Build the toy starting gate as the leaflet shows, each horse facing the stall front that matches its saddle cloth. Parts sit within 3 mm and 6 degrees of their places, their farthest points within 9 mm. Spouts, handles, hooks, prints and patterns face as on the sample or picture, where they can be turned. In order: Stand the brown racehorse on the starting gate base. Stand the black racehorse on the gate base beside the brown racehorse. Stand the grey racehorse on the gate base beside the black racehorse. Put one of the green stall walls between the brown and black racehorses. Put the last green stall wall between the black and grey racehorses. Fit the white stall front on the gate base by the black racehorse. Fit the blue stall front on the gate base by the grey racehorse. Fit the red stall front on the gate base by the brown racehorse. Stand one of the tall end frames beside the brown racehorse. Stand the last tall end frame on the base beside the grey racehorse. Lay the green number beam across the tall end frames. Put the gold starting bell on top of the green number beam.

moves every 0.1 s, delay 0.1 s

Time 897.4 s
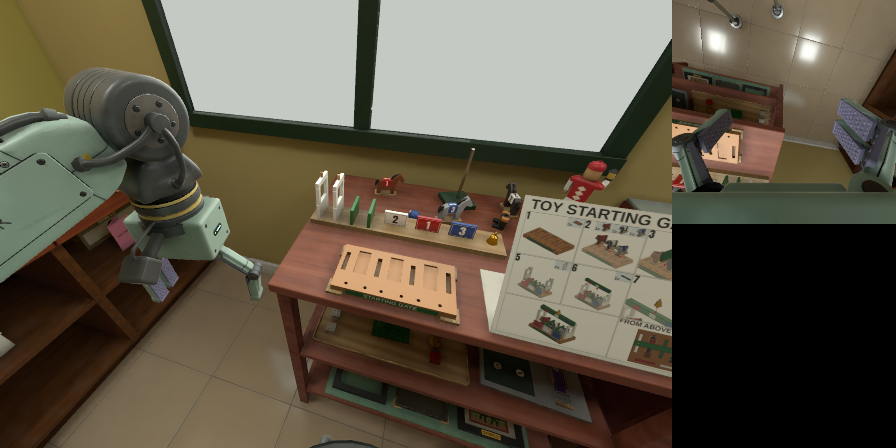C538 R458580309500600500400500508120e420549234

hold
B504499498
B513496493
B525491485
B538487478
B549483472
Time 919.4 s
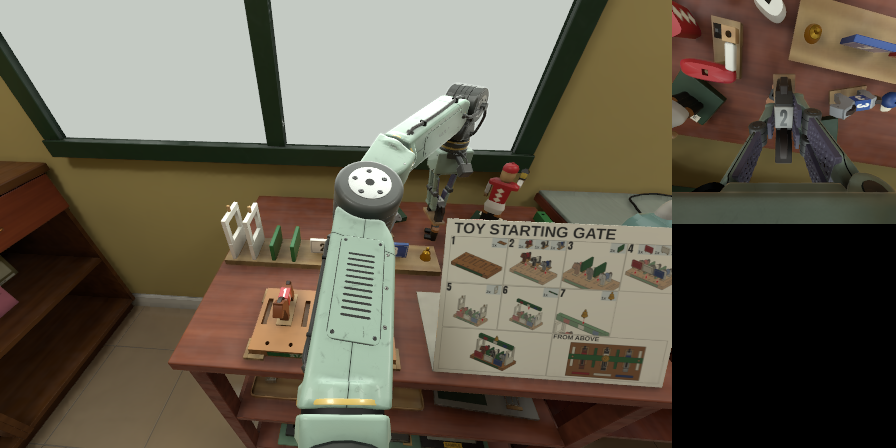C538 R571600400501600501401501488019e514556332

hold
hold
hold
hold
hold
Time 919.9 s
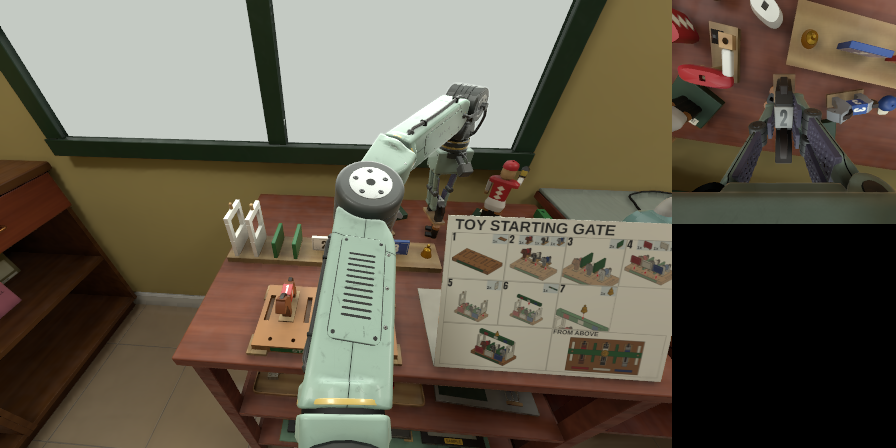C538 R571600399500600500401500488019e514556331

R499500500500501500500
R496499496500505500500
R492499492500510500500
R486498488500518500500
R481497484499525500500
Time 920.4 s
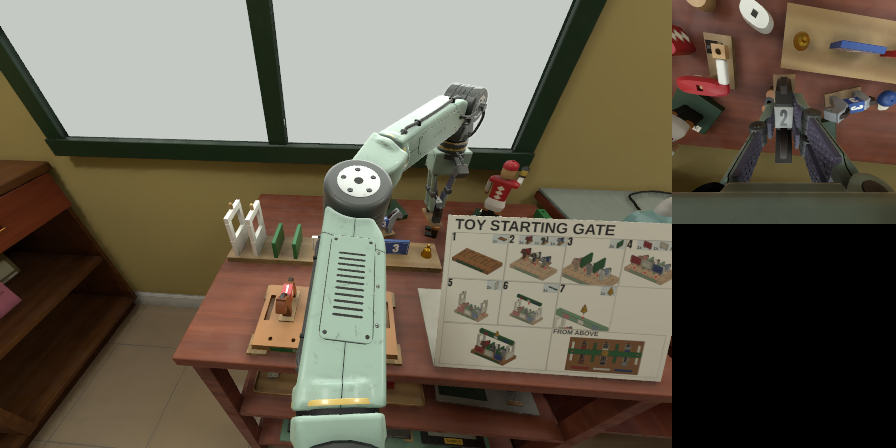C538 R569600397500600501400500498019e510556331

R478497480499530500500e461495497
R476497478499532500500e460495495
R475497478499532500500e462497494
R475497478499532500500e464499493
R475497478499533500500e465500492
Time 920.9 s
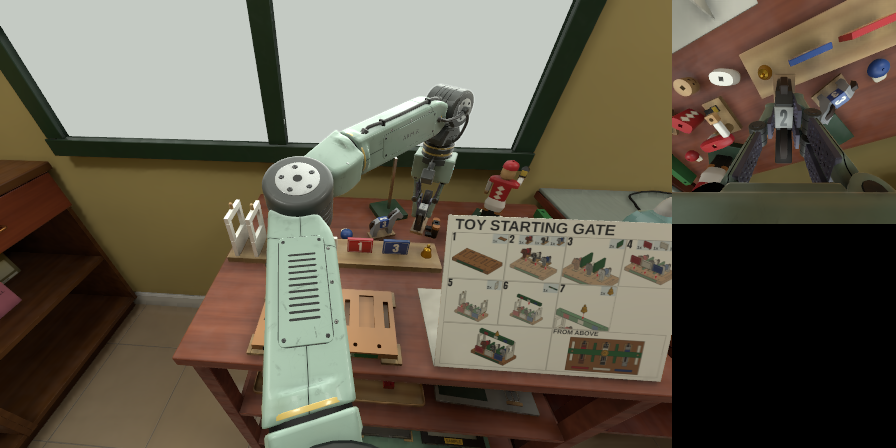C538 R557599387501600501414500551019e490554330

R475496478500533501500e468501492
R475496478500533501500e469502491
R475497477499533501500e470502490
R476497478499533500500e471504490
R475497478499533500500e472504489
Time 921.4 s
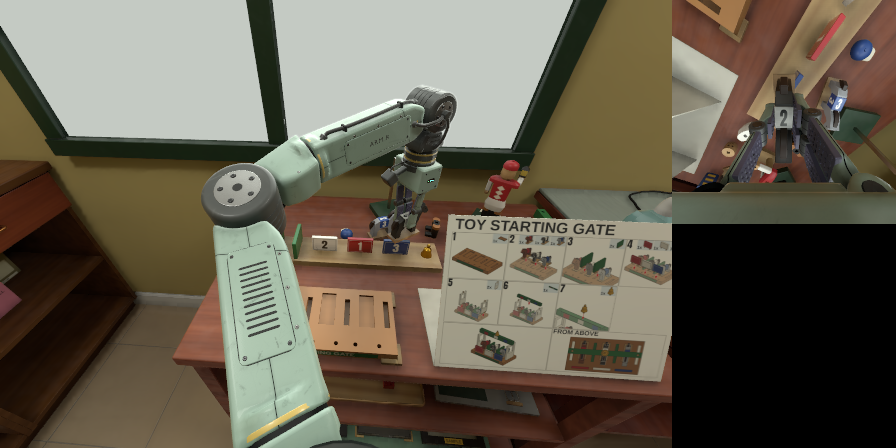C538 R545597376500600501452500588019e472554325

R475497478499533500500e473505488
R476497478499532501500e474506488
R476497478500533501500e474498484
R475498479500532501500e475492481
R475498478499533500500e474498481
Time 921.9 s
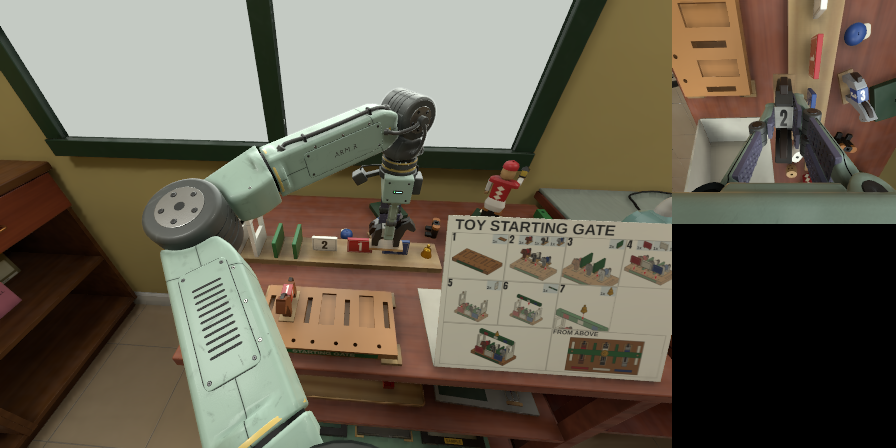C538 R531596363500600501517499599019e457556318

R476499478499532500500e476504483
R475500478499533500500e475497478
R475500478499533501500e476497477
R475501478500533501500e477503479
R476503478500533500500e477501476
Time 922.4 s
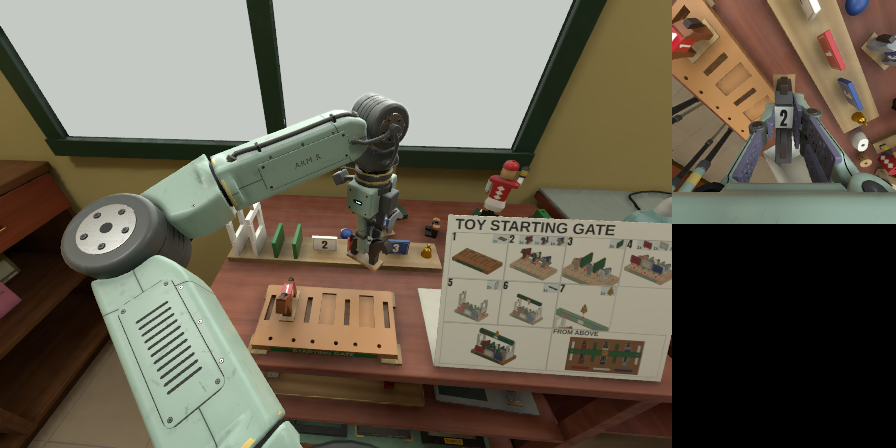C538 R518595352500600500569500572019e444554307

R475504478499533500500e477502475
R475506478499533500500e479500473
R476510479499532500500e480502473
R477513479500531500500e480509474
R480516482500527500500e483506475
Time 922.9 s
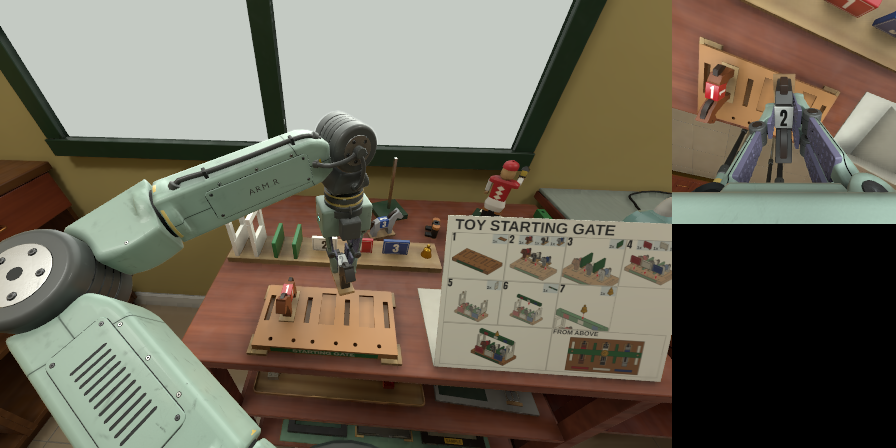C538 R506598342500600500596500527019e432556293

R484520486500522501500e486504478
R490522491499514501500e490508487
R494521495499508500500e494511494
R498513498e497508498
R499505499
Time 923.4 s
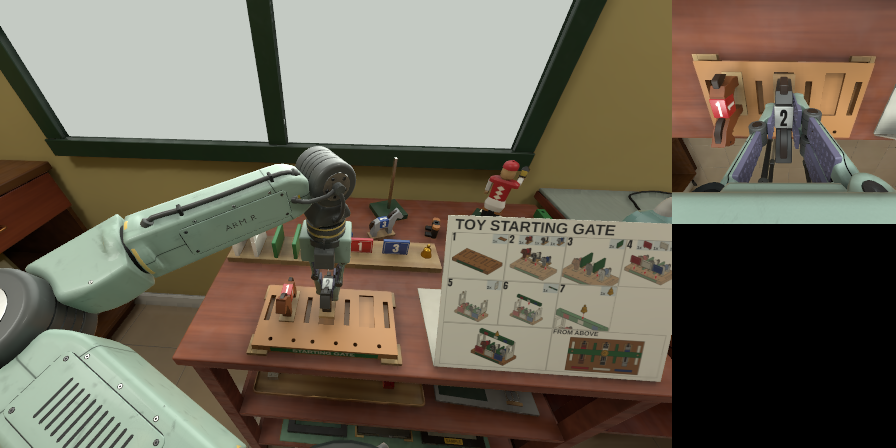C538 R499609335500600500600500492019e425561285

R500500500
hold
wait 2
R500501500
R500503500
R500505500
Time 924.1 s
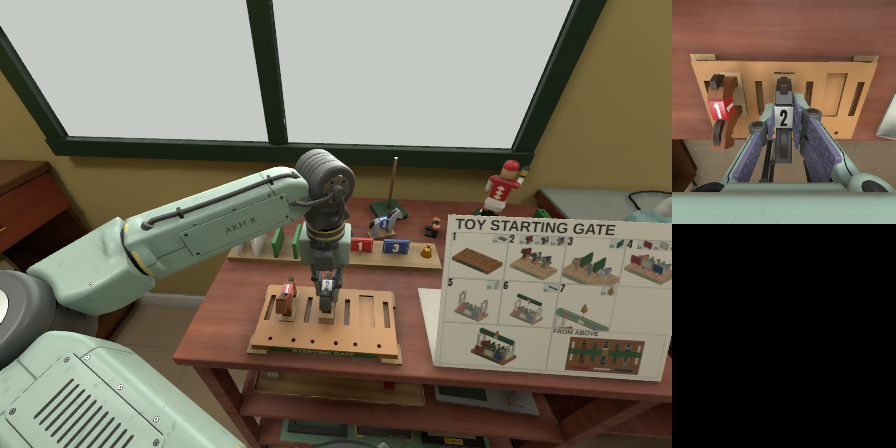C538 R499610335500600500600500492019e425561285

R500506499
R500506499
R500505500
R500504501
R500504500
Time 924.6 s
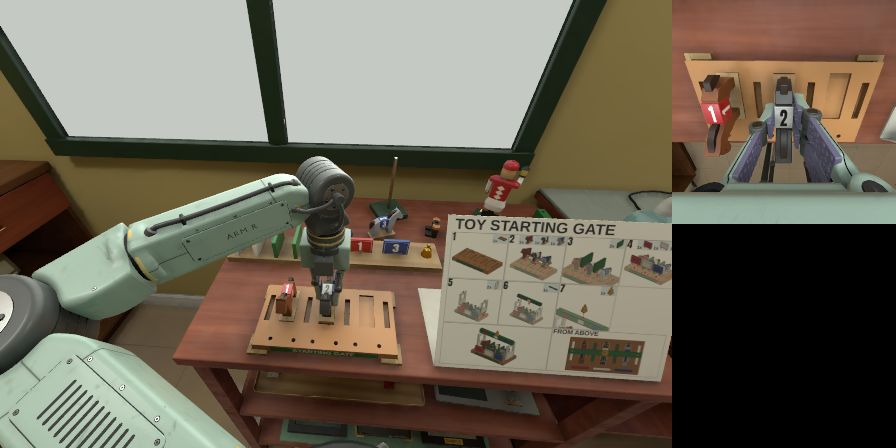C538 R498613335500600500600500492019e424563285

R500504500
R500504500
R501503500
hold
R500502500
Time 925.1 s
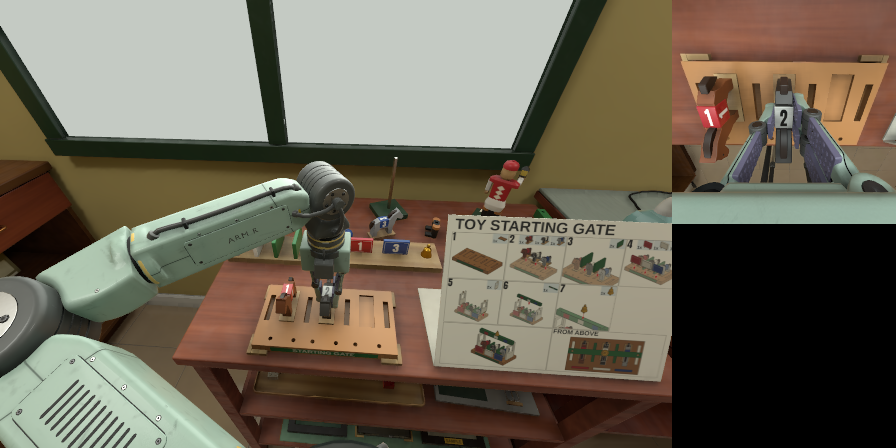C538 R499614335499600500600501492019e424564285

hold
hold
R500500500
hold
hold
hold
R500500500500500500513
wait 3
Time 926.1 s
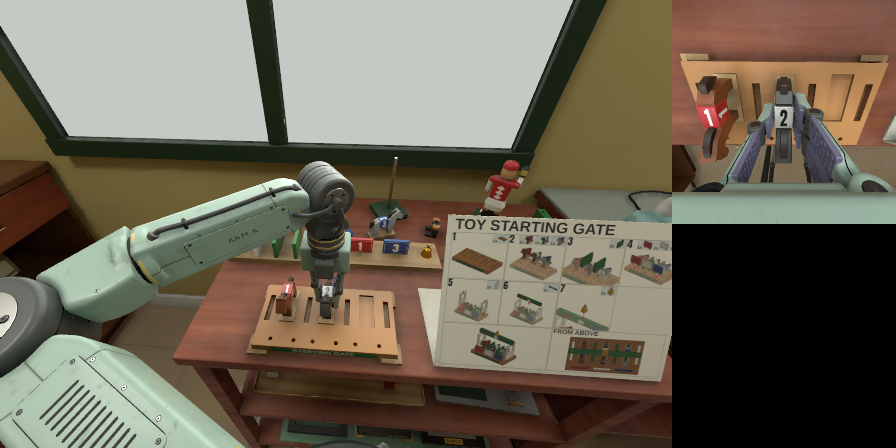C538 R499614335500600500600500492023e424564285

hold
hold
R500496500500500500506
R500487500
R502478502500499500500
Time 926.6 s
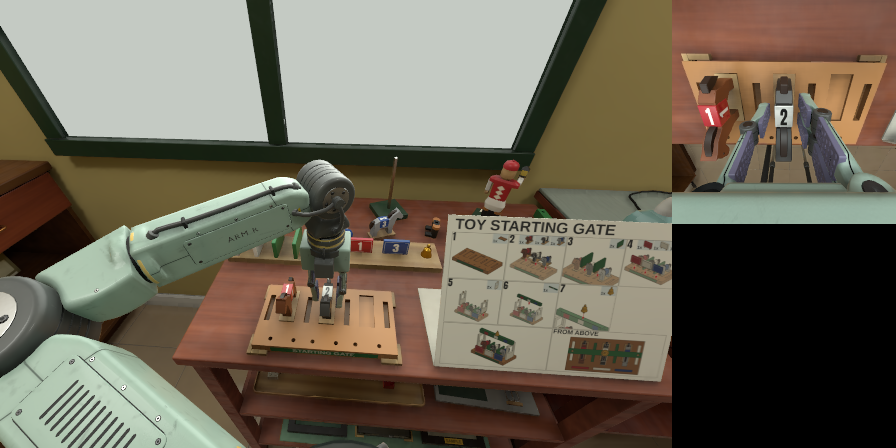C538 R499614335500600500600500492036e424564285

R504475506500495500500e507483505
R508477514500489500500
R514481525500480500500
R519486533500473500500e523479526
R521491537500470500500e526479527
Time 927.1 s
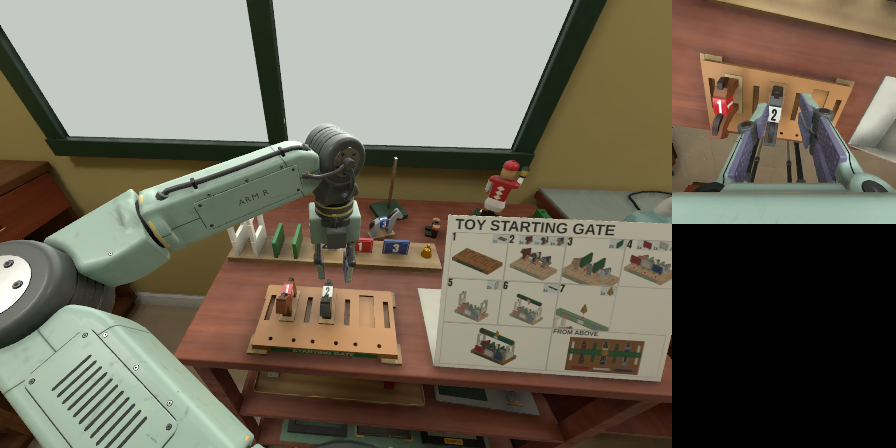C538 R503602342500600500599500514038e429556290

R522493539501468500500e528481527
R522495539501468500500e529485526
R522496539501468500500e530488526
R522497539501467500500e530496528
R522498539501467500500e529507530
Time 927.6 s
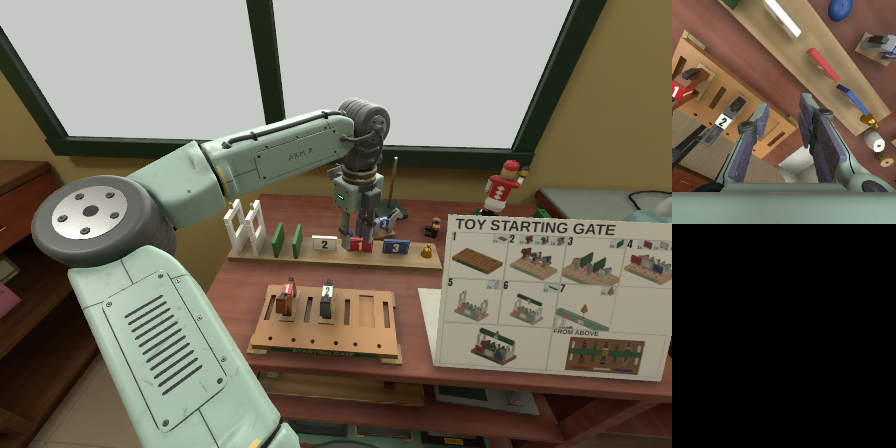C538 R515598363499600499576501565038e444547304

R522499540500467500500
R521501539500468500500
R522501538501468500500
R522502539501468500500e537499520
R522503540501467500500e541500520
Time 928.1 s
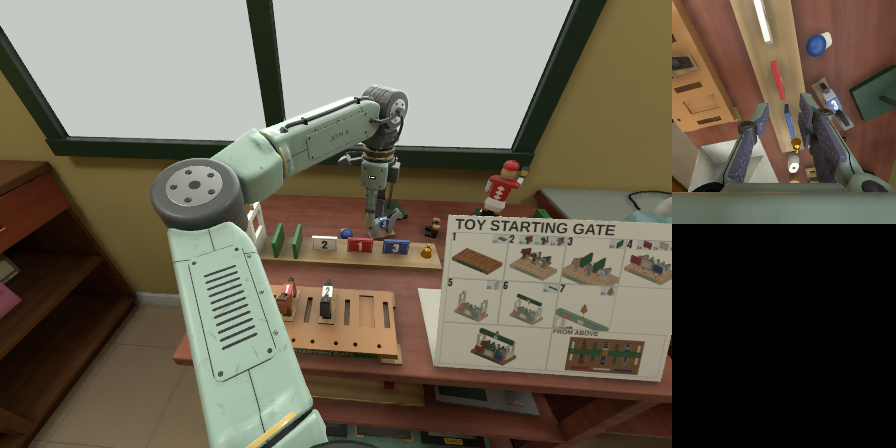C538 R526598383500600499526501597038e462549318

R520505537501469501500e540503518
R519508533501472501500e538507516
R515512527501478500500e530509513
R510515520501484500500
R505514512501491500500
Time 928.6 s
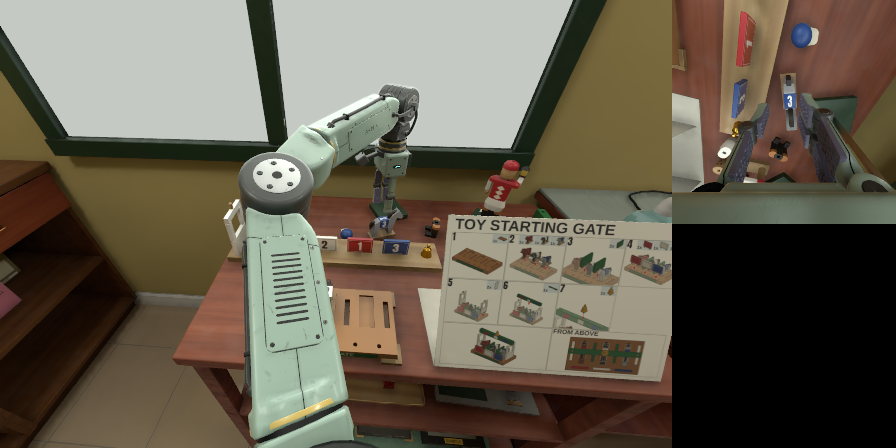C538 R536601400500600499478501597038e482551327

R503508505501496500500
hold
R500500500
hold
R499504500
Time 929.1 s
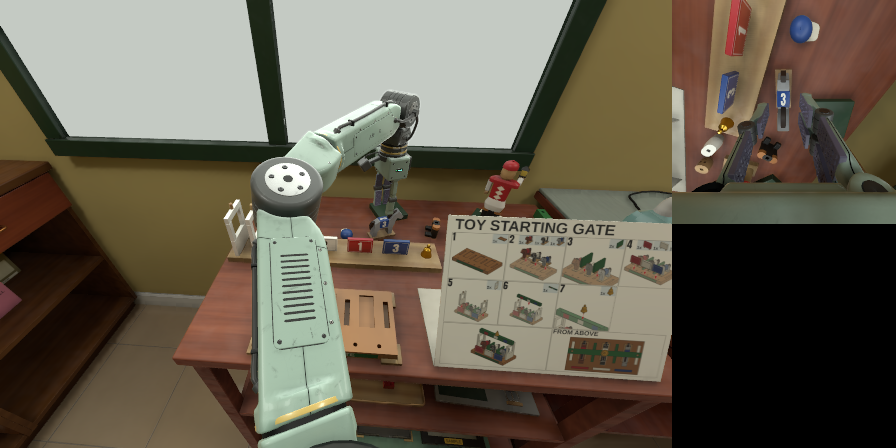C538 R537604402500600500472500596038e485554329

R500511499
R500517499
R500521499
R500522500
R500520500e497506501
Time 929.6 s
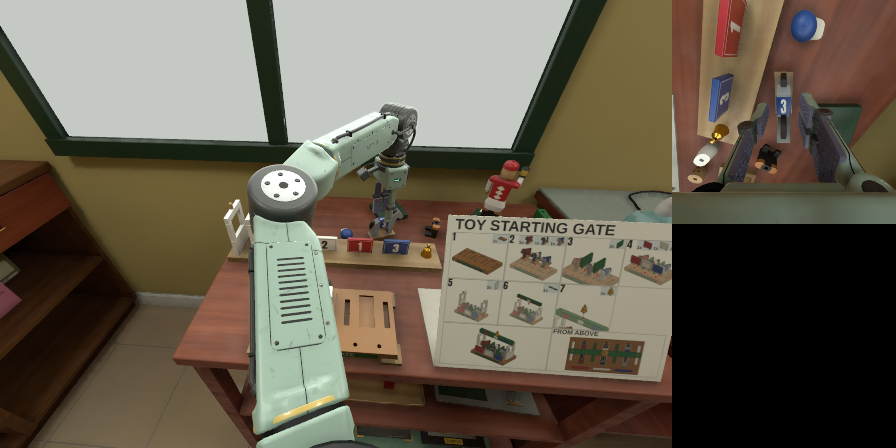C538 R537612402500600500472500596039e483557329

R500517500
R500511500
R500507500
hold
hold
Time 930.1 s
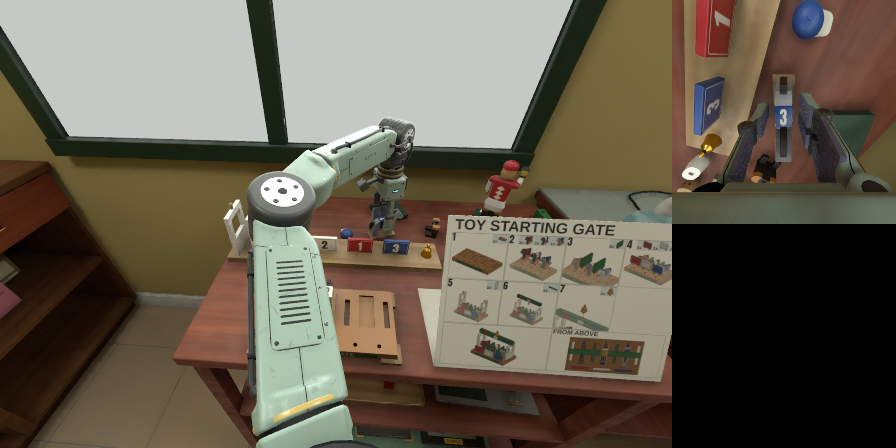C538 R537618402500600500472500596038e482560330

R500500500500500500462
hold
hold
hold
hold
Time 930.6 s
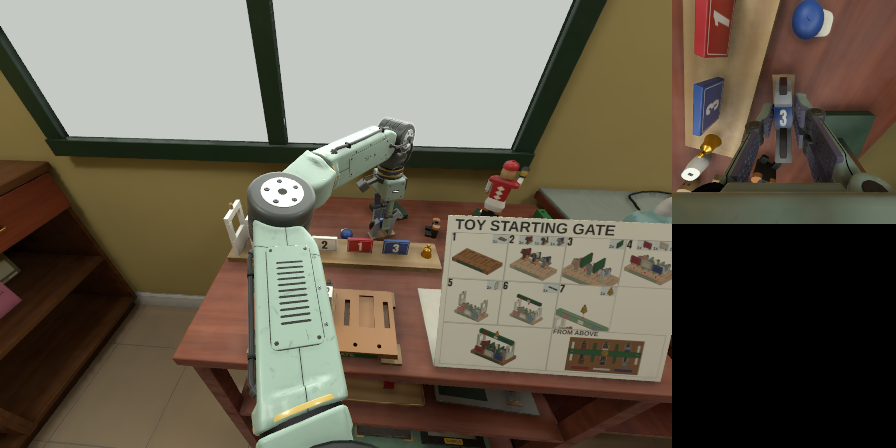C538 R537619402500600500472500596022e482560330

hold
hold
hold
hold
hold
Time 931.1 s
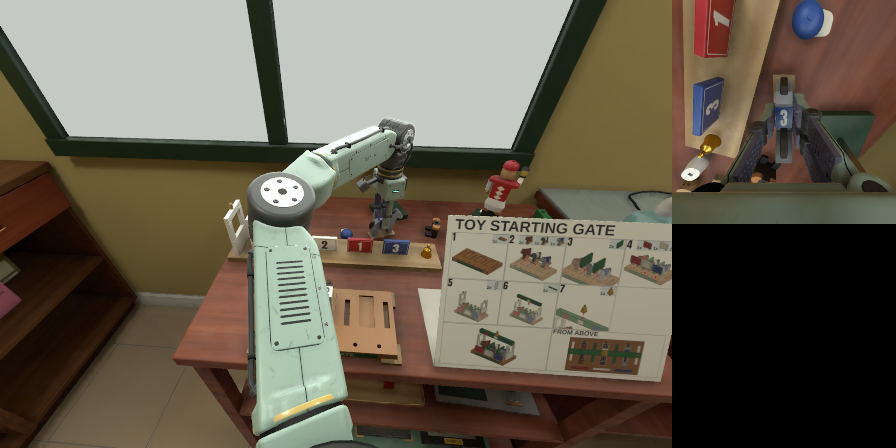C538 R537619402500600500472500596020e482560330

hold
hold
R500491500
R500481500
R500469500
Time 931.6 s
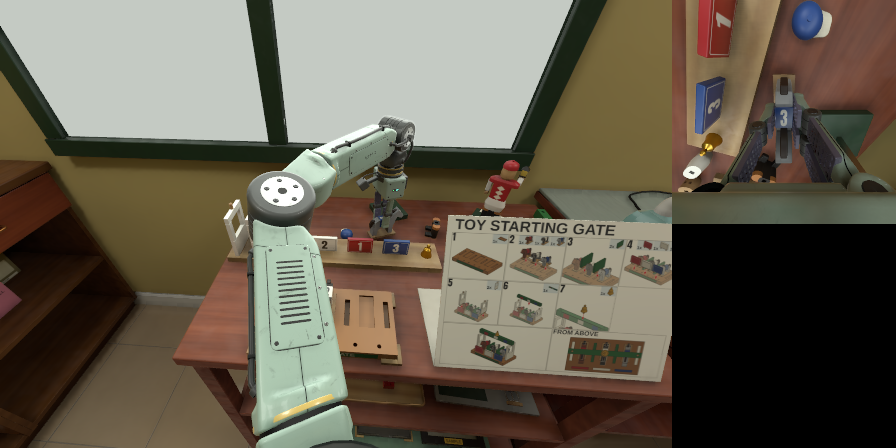C538 R537618402500600499472500596019e482559330

R500462498500501500500e506482496
R498462491500506500500e499479493
R496467483500513500500e489481490
R493476473500522500500e477485488
R491483466500528500500e470488486
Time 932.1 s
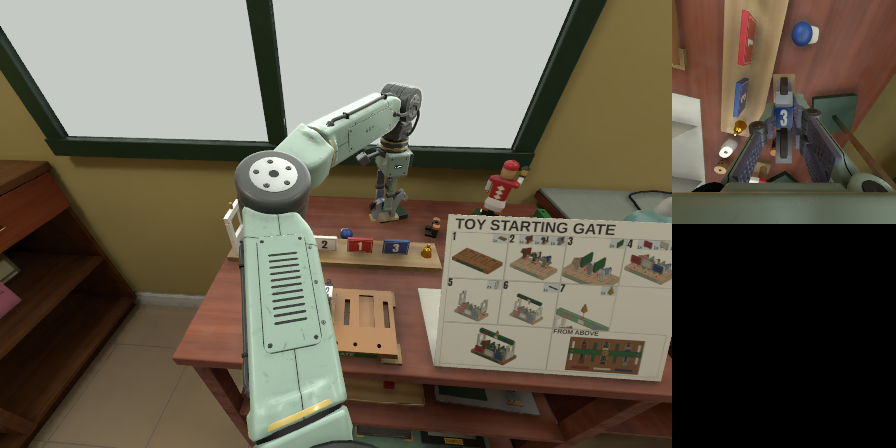C538 R536599397500600500485500599019e482550327

R490488462499531500500e467491484
R489492460499533500500e467495484
R489496460499533500500e469498484
R490498460499533500500e471500484
R490499460499533500500e472502484
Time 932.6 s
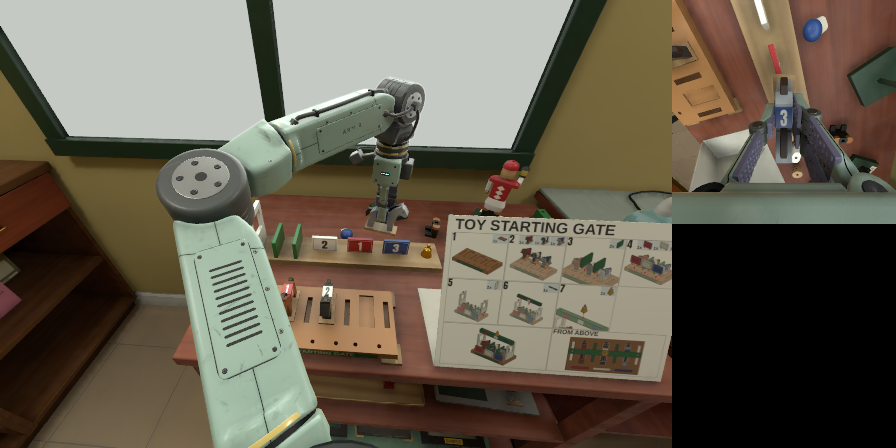C538 R531594377500600501541499591019e465546318

R490500459499533500500e473505485
R489502460499532500500e474508485
R489503460499533500500e475511486
R490505459499533500500e476512486
R490507459499533500500e477513486
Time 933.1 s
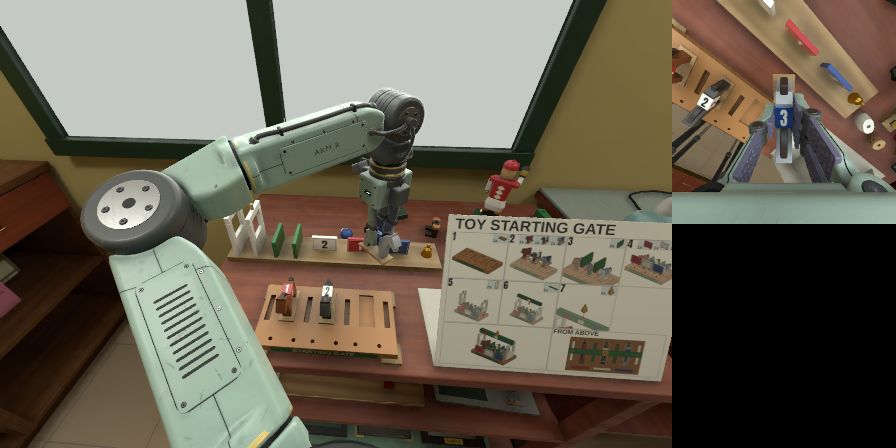C538 R525594356500600501585499552019e450549310

R490512461499532500500e479516487
R490516462499532500500e480520488
R492520468499527500500e484521491
R494523475499521500500e487520493
R496525484499513500500
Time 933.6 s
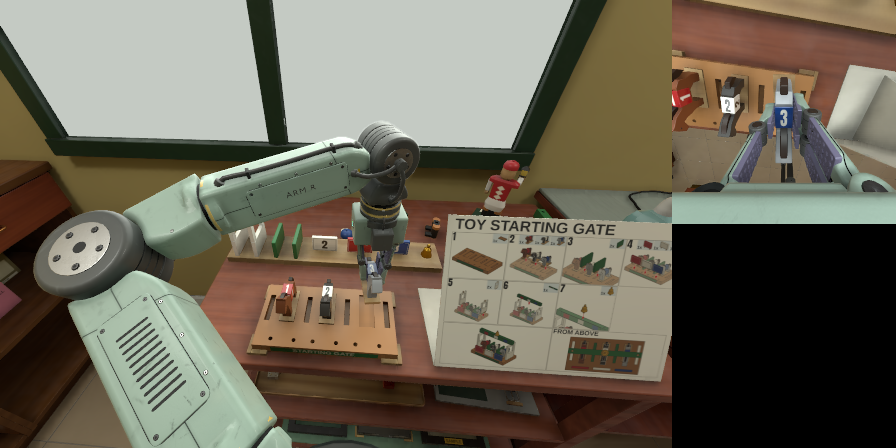C538 R520601338500600501600500505019e439557303

R498522492499506500500
R500514497
R500505499500501500500
hold
hold
